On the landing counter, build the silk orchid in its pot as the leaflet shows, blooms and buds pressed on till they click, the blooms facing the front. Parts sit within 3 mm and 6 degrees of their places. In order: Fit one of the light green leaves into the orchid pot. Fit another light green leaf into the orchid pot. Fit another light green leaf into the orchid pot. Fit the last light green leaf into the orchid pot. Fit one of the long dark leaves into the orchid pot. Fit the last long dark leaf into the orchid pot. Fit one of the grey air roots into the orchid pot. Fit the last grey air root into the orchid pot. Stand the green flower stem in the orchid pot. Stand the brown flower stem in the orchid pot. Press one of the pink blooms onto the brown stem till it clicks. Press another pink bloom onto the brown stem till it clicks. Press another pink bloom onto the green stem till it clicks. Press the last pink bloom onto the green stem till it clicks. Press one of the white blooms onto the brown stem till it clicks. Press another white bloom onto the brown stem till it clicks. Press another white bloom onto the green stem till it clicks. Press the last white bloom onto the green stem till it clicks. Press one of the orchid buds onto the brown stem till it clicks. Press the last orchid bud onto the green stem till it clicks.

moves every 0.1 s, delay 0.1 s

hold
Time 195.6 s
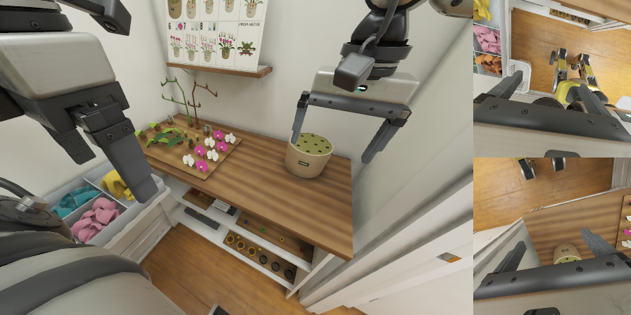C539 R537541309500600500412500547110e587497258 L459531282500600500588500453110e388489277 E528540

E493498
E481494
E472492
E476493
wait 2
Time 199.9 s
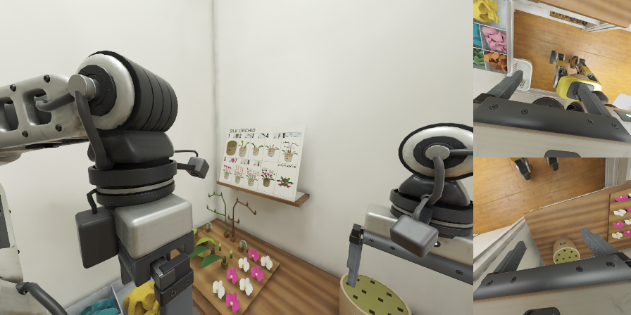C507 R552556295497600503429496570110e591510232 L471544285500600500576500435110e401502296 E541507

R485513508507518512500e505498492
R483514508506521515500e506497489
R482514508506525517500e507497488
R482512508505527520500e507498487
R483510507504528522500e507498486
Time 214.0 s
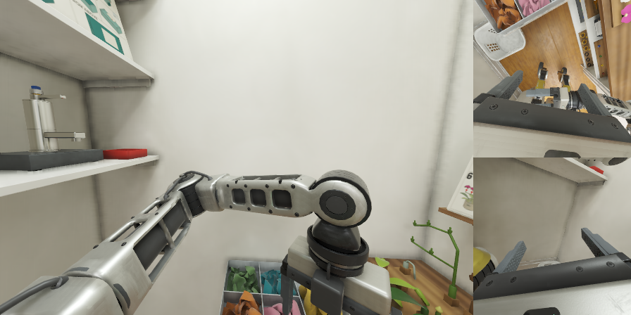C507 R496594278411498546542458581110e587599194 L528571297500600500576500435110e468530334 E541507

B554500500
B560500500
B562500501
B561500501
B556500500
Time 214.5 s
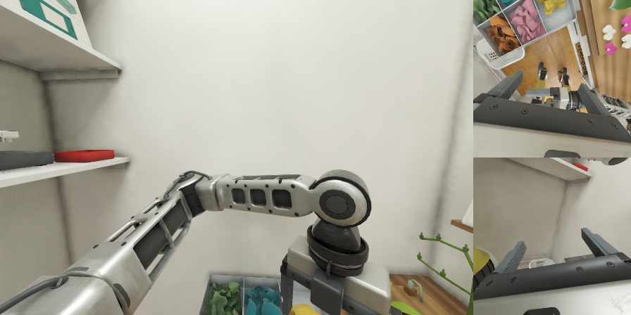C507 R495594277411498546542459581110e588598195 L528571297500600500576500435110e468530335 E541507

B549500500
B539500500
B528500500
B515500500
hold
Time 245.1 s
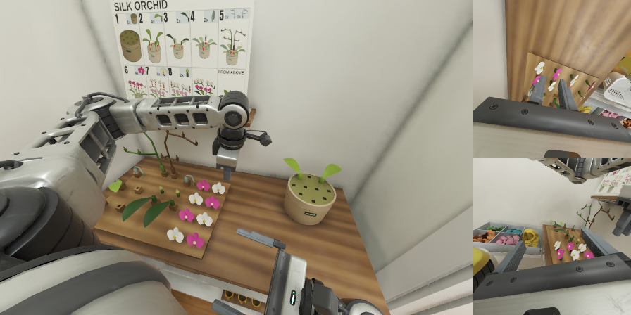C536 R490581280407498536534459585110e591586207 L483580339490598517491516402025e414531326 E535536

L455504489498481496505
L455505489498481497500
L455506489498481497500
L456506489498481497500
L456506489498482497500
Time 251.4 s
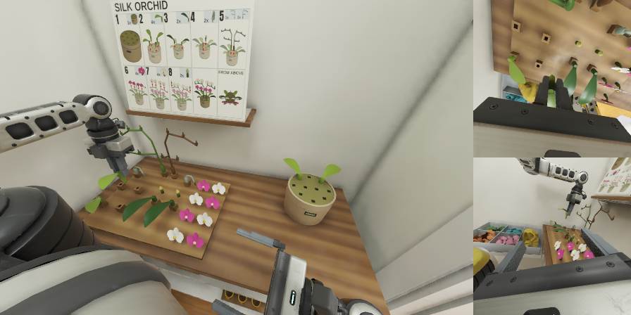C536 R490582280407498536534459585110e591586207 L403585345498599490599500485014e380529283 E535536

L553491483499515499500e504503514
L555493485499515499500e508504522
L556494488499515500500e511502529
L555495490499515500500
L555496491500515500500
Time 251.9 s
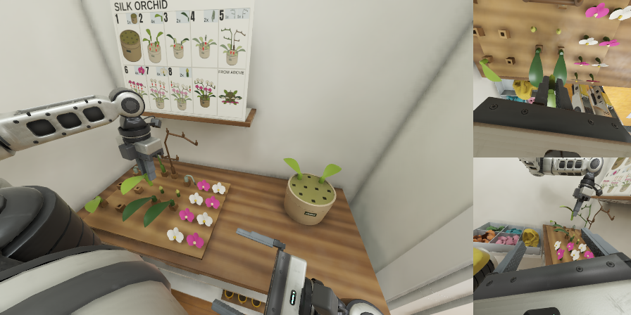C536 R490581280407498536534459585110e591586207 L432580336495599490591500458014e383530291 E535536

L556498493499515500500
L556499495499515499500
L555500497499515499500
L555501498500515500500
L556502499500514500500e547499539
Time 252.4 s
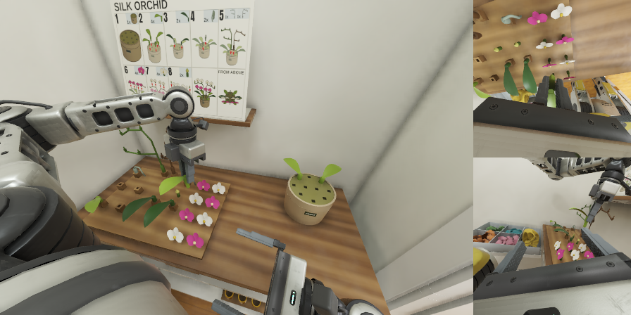C536 R490581280407498536534459585110e591586207 L465579333492599491574500432014e403530319 E535536

L556502500499514500500e551499535
L555503501499515500500e553500530
L555504501500515500500e554501524
L555503502500515500500e555500518
L555503502499515500500e556500514
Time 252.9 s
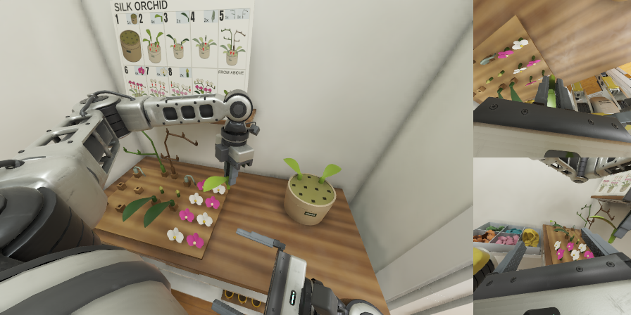C536 R490582280407498536534459585110e591586207 L496580333488599493552500415014e433530334 E535536

L555504503499514500500
L555505504499513500500
L555506504500511500500
L555507504500508500500
L554508504501504501500
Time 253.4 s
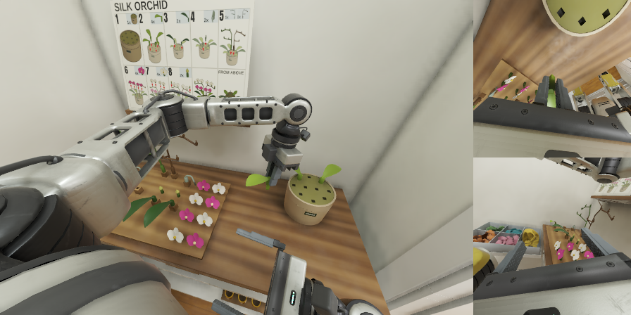C536 R490582280407498536534459585110e591586207 L526583335486599494530498405014e465531335 E535536

L548509504501501501500
L540509503
L527509502501500500500
L515508501
L506504501
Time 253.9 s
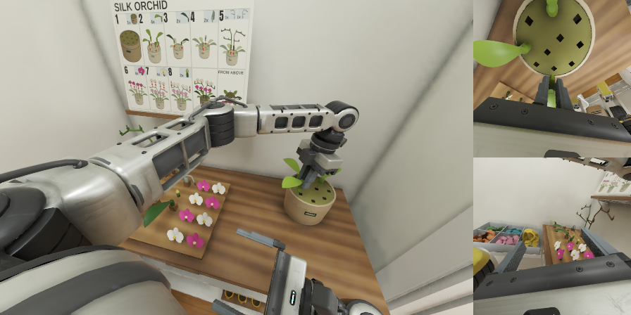C536 R490582280407498536534459585110e591586207 L546587336483598495528499404014e484533329 E535536

hold
L500500501
hold
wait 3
L500503500
L501506500
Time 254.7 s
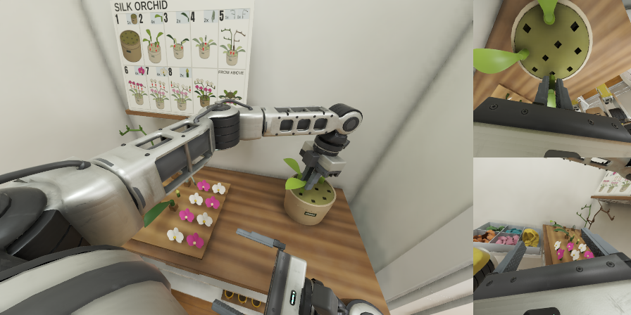C536 R490582280407498536534459585110e591586207 L548588336484599495528500404014e486534328 E535536

L501508500
L500508500e501499500
L500511500e501501500
L500513500
L500513500
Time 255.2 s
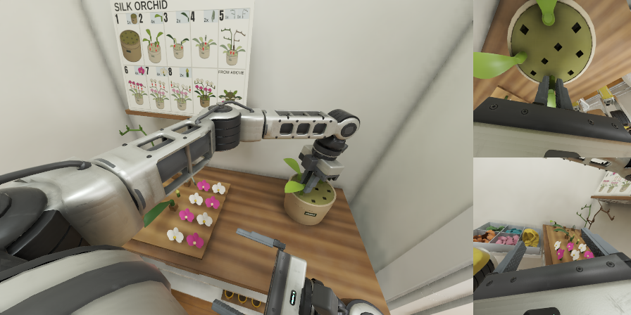C536 R490581280407498536534459585110e591586208 L548592336484599495528500404014e486534328 E535536

L500509500
L500505500
hold
hold
L500502500500500500511
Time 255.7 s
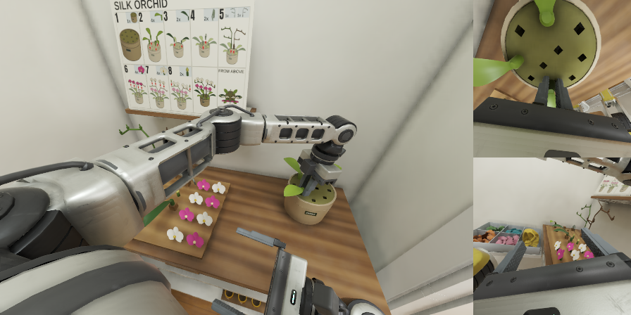C536 R490581280407498536534459585110e591586208 L548595336484599495528500404014e486536327 E535536

hold
hold
hold
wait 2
L502490501
L503481501
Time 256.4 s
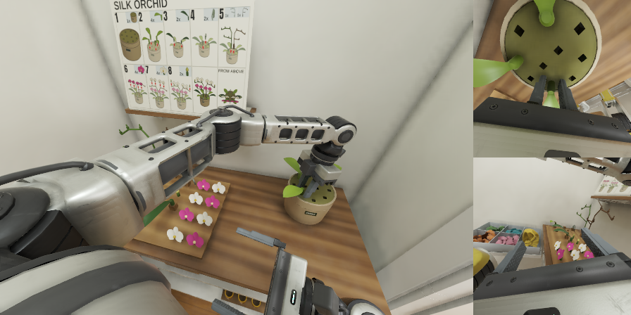C536 R490581280407498536534459585110e591586208 L548596336484599495528500404025e486536327 E535536

L498477500500498500500
L490479499500495500500
L477480498501492500500
L465483496501490499500
L455487494501488499500
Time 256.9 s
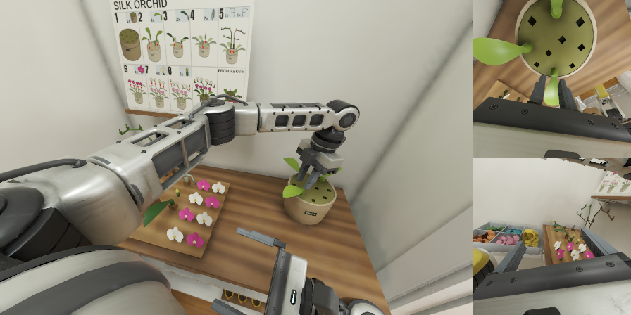C536 R490581280407498536534459585110e591586208 L542584336485599495536501407025e476531332 E535536

L449491494501487500500e446495514
L447494495501487500500
L446497496500487500500
L445499497500487500500
L445500499500487500500
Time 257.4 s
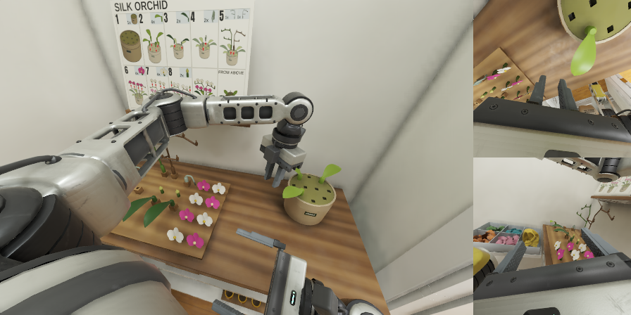C536 R490581280407498536534459585110e591586207 L514581333488599494557502418025e446531336 E535536

L446501501500486500500
L446502502500486500500
L446503504500487500500
L446503506500487500505
L447503508501487500500
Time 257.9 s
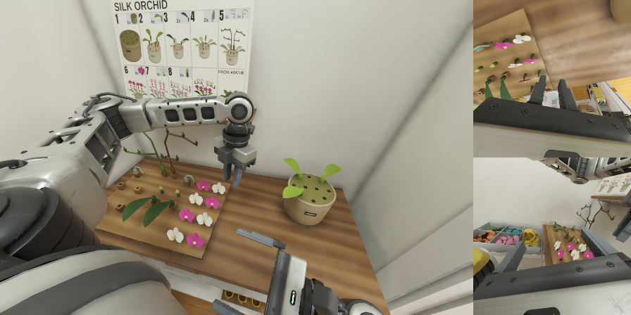C536 R490581280407498536534459585110e591586207 L485582334491599492576502435026e416531327 E535536

L447504509501487500500
L448505509500487500500
L448506510500487500500
L448507511500487500500
L448507511500487500500
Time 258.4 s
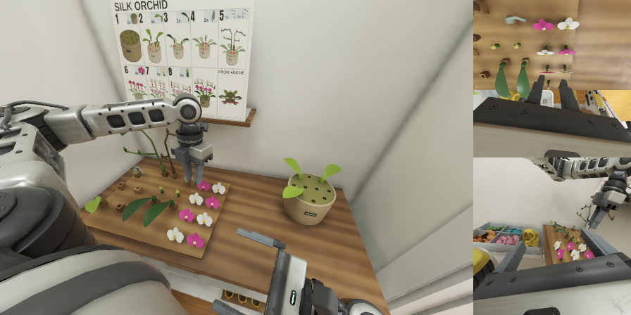C536 R490581280407498536534459585110e591586207 L456584339494599491590502456030e394530309 E535536

L448507510500487500500
L448508510500487500500e480498470
L448509510500487500500e484499473
L448510509500487501500e486501475
L448511507500487501500
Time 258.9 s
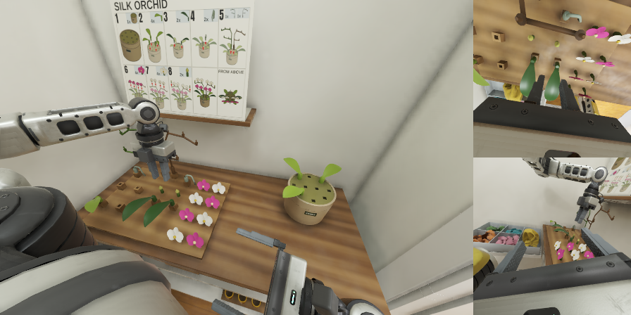C536 R490581280407498536534459585110e591586208 L430588344497599489597501477030e385529295 E535536

L449511506500487500500
L448511505500487500500
L448512504500487500500
L448514503500487501500
L449514502499487501500
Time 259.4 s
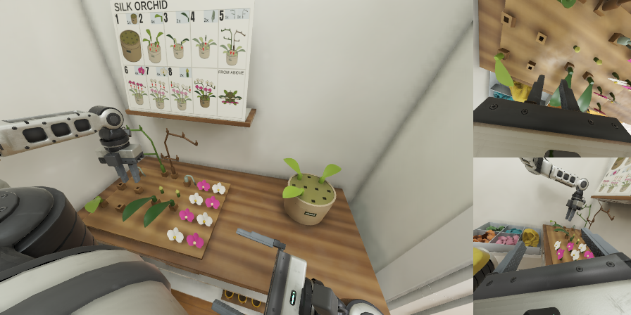C536 R490581280407498536534459585110e591586207 L402594347500599488600501502030e380528285 E535536

L449514501499487500500
L450515500500487500500e499506500
L455515499500490501500e500507502
L463513499500494501500e502502505
L475510499500497500500e501501506
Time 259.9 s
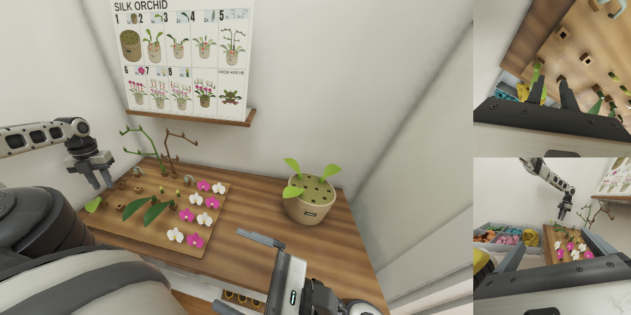C536 R490581280407498536534459585110e591586207 L374602347502599487597501525030e380530284 E535536

L486507499
L495504500
hold
L500500500
hold
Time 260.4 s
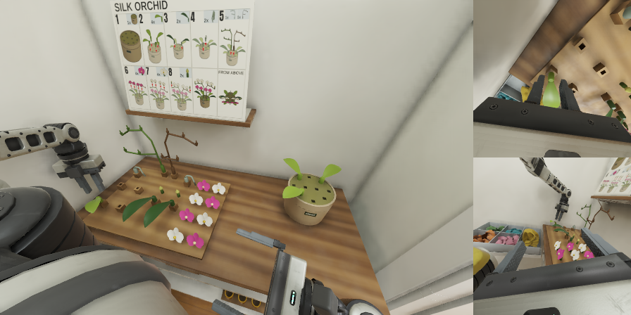C536 R490582280407498536534459585110e591586207 L367606346503599487596501528030e381530286 E535536

hold
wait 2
L500508498
L500516497500500501500
L500520497
L500519498
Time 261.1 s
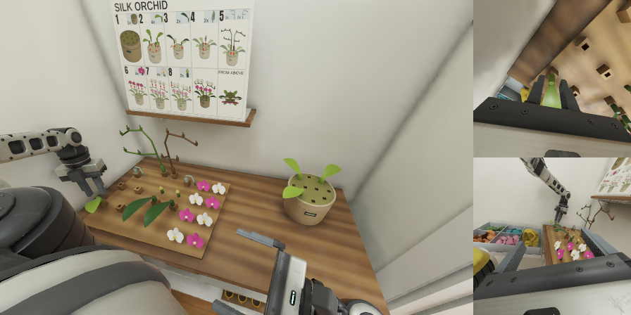C536 R490582280407498536534459585110e591586207 L367611345502599487596502528030e381530286 E535536

L500514498
L501508499
hold
L500501500
L500500500500501500470
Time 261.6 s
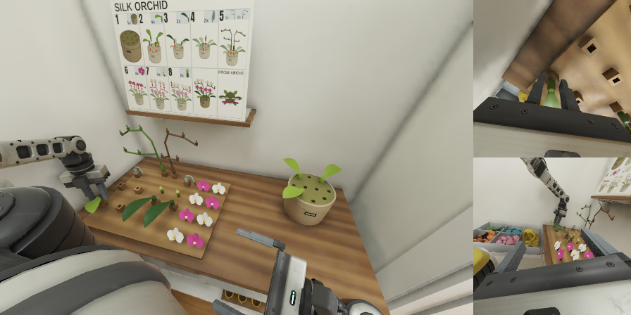C536 R490582280407498536534459585110e591586207 L367616345502599487596502528030e381531288 E535536

hold
L500500500
hold
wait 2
L500491500
L500482499
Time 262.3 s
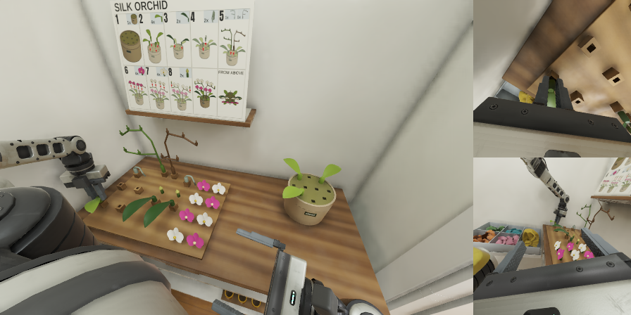C536 R490582280407498536534459585110e591586207 L367616345502599487596502527014e381531288 E535536

L501478498
L504478498
L514477498
L525477497
L537479497
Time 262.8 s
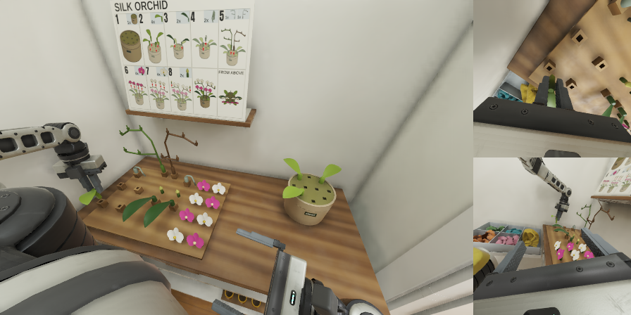C536 R490582280407498536534459585110e591586207 L371603344501599488596502527014e380529283 E535536

L546481496e498498492
L551483496e499501496
L552485496
L552486497
L553488497499499499500
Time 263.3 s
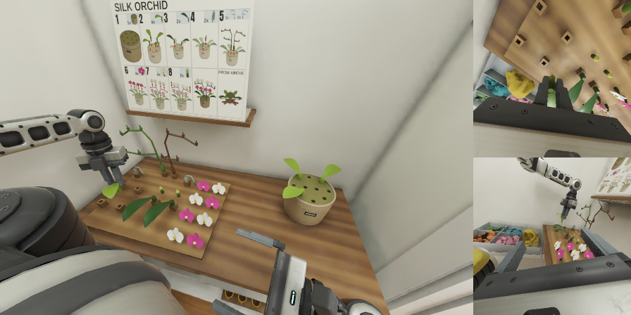C536 R490582280407498536534459585110e591586207 L400593342501599488596502527014e379527280 E535536

L553488497
L553488497499500499500
L553489497
L553489497
L552489497499500499500
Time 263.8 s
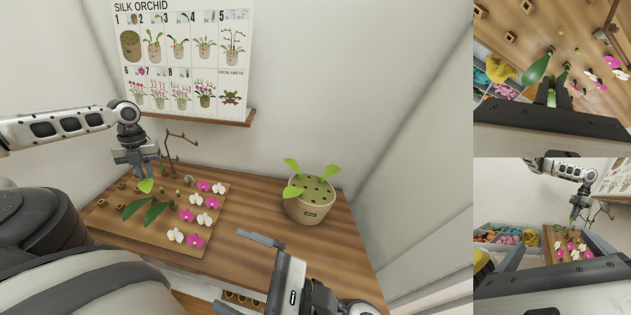C536 R490582280407498536534459585110e591586207 L429586340502599487596502527014e383528292 E535536

L552489497
L553489497
L553489497
L553489497
L553490497499500499500
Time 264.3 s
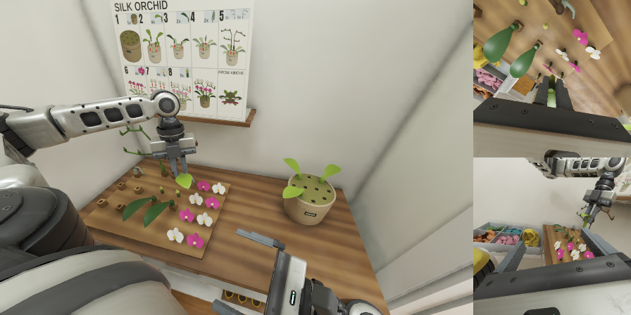C536 R490582280407498536534459585110e591586207 L458580339502599486596502527014e395530310 E535536

Re501500500 L553491498e534501534
L552491498
L553491497500500499500
L553493497
L553494497
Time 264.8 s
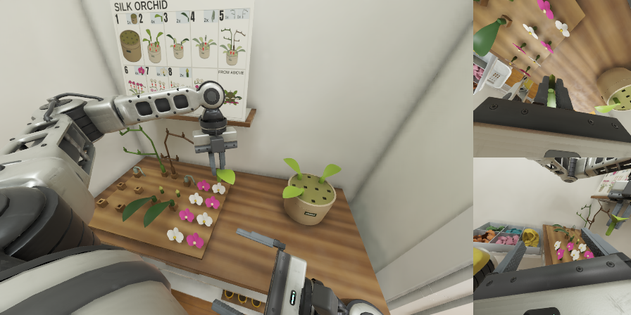C536 R490581280407498536534459585110e591586207 L487576337503599485596501527014e416531328 E535536

L554494497500500499500
L554495496
L553497496500500499500e550496512
L553498496e549495508
L554499496500500499500e551497505
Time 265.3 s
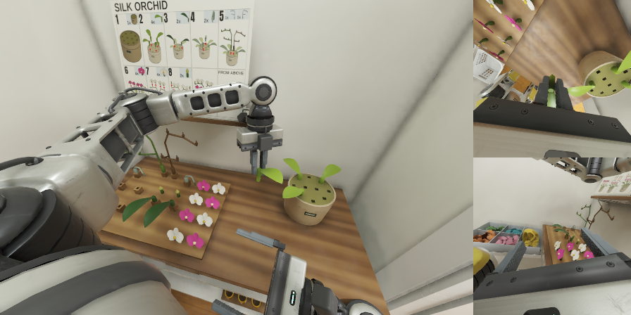C536 R490582280407498536534459585110e591586207 L516574336504599484596501527014e443529336 E535536

L554501496e550499500
L553503496499500499500e552500497
L553506496e550502493
L552509496e551500488
L551514496
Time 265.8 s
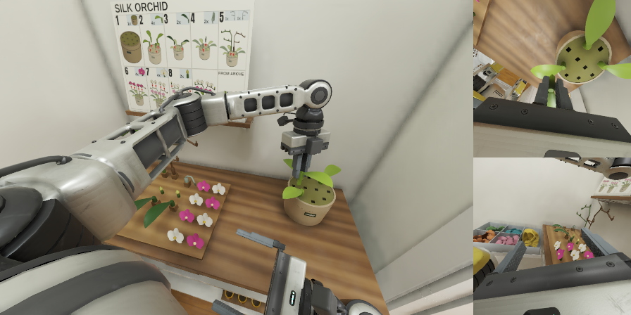C536 R490582280407498536534459585110e590587207 L543576333504598483596501527014e467530335 E535536

L547517498
L537521499
L526522500
L514520502
L506515502
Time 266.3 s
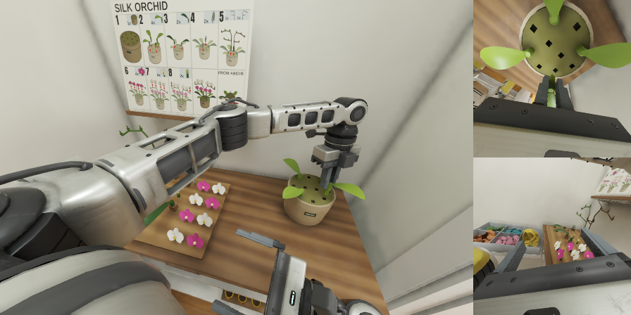C536 R490582280407498536534459585110e590586207 L563586332504598483596501527014e491534325 E535536

L501508502
hold
L500500500
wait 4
L500502501501500500500
L500504501502500501500
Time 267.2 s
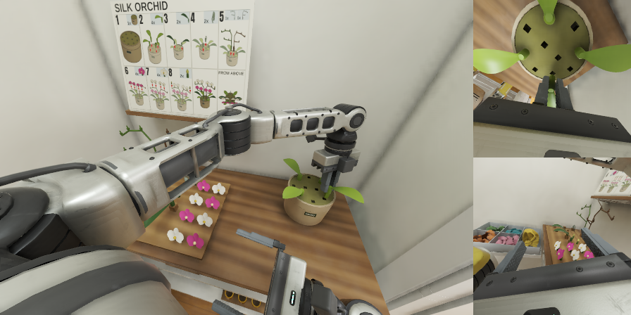C536 R490582280407498536534459585110e590586207 L564588333504598483596500527014e491535324 E535536

L500504501
L501504500
L500507500
L500510500
L500512500
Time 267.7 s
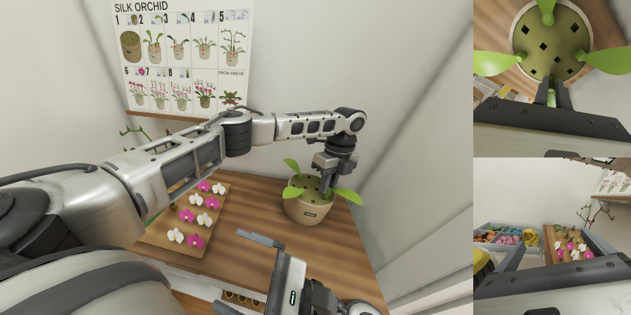C536 R490582280407498536534459585110e590586207 L564592333504599485596501527014e492536324 E535536

L500512500
L500510500
L500506500
L500503500
hold
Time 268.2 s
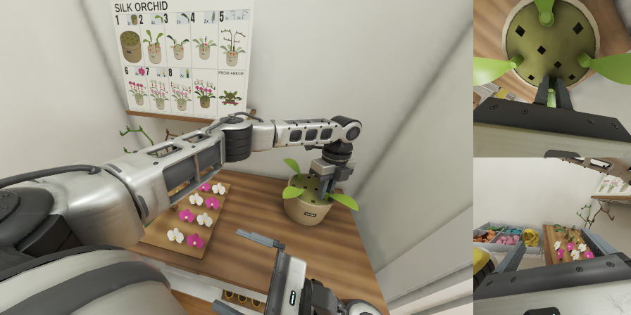C536 R490582280407498536534459585110e590586207 L564596333504599485596501527014e492539324 E535536

hold
L500501500500500500511
hold
hold
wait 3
L500491502
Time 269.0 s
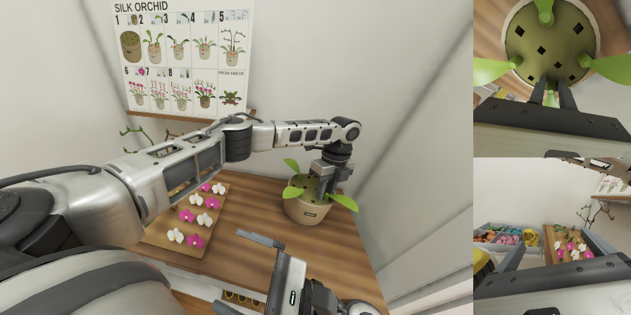C536 R490582280407498536534459585110e590586207 L564597333504599485596501527025e492539323 E535536

L498482504
L490478507500501500500
L480477509501502500500e480485514
L468478510501504499500
L458481508501505499500
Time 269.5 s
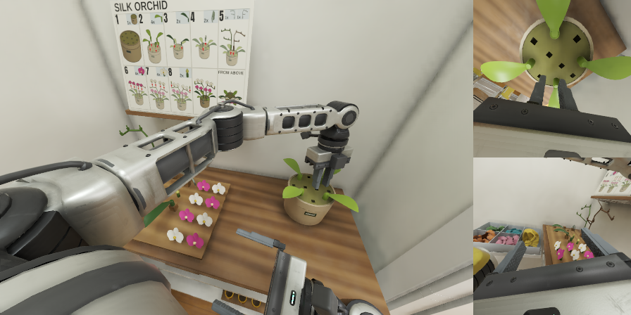C536 R490581280407498536534459585110e591586207 L558586336504599486597500525025e487533327 E535536

L450487504502505500500
L445493501502506500500
L444498500502506500500
L444502500502506500500
L444505501502506500500e444501501
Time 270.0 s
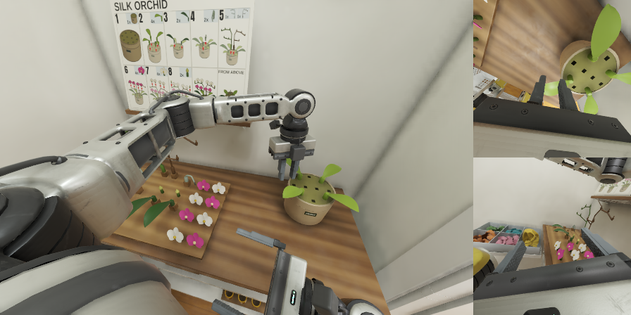C536 R490581280407498536534459585110e591586208 L527581338504599490599498514025e453532336 E535536

L444507502501506501505e447499497
L444509502501506501500
L445511503502506501500
L445512504502506500500
L445512506502506500500
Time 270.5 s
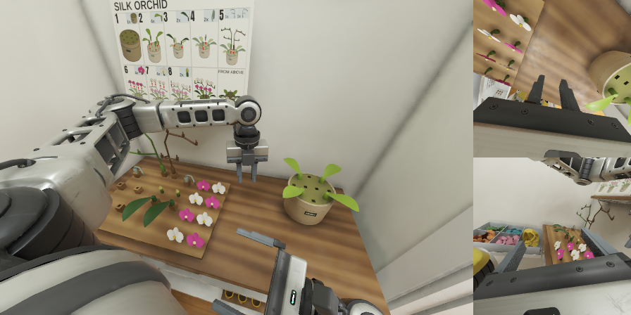C536 R490581280407498536534459585110e591586208 L496586339503600494600497503030e424533331 E535536

L446513506502506501500
L446514506502506501500
L446514506502505501500
L446513506502505501500
L446513506502506500500
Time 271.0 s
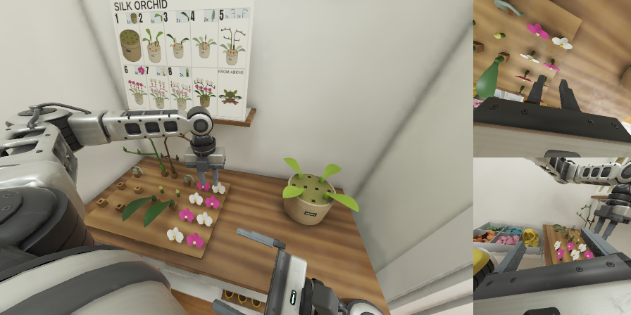C536 R490581280407498536534459585110e591586208 L470593342502600497600498493030e404533319 E535536

L446513506502506500500
L446511505502506501500
L446510505502506501500
L445511505502505501500
L446511504502505501500e483496469
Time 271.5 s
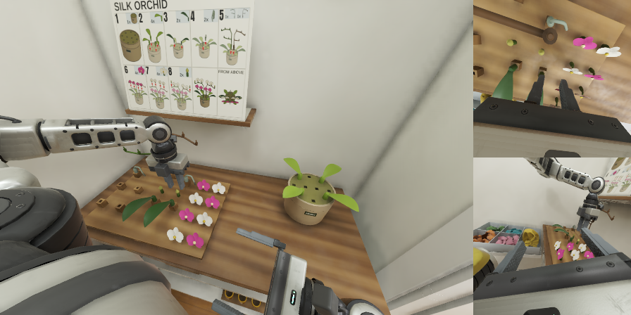C536 R490581280407498536534459585110e591586208 L440599345501600501598499482030e387529300 E535536

L452511503502504501500
L460512503501503500500
L473512501
L486509501
L494505501
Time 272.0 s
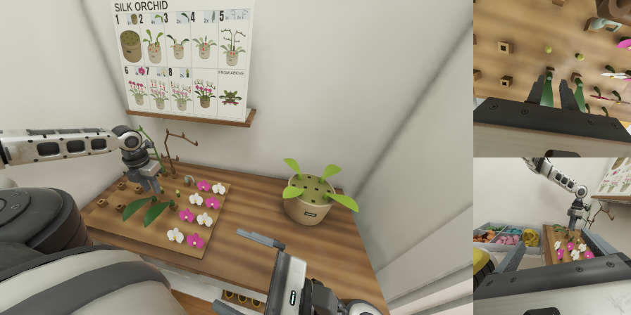C536 R490582280407498536534459585110e591586207 L419606346501600502597499476030e381527287 E535536

hold
hold
hold
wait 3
L501508500501500500500
L502517500
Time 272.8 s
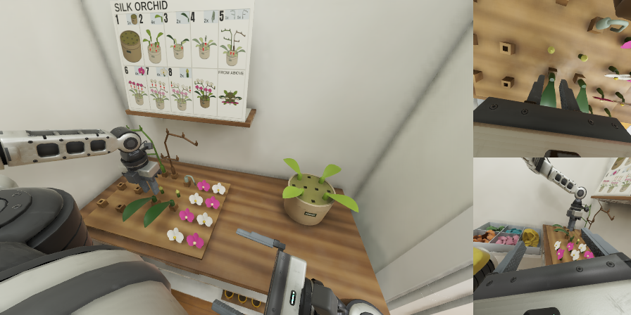C536 R490582280407498536534459585110e591586207 L418608346501600503597500476030e381527288 E535536

L501520500501501500500
L500519501
L500514500
L500508500
L500504500
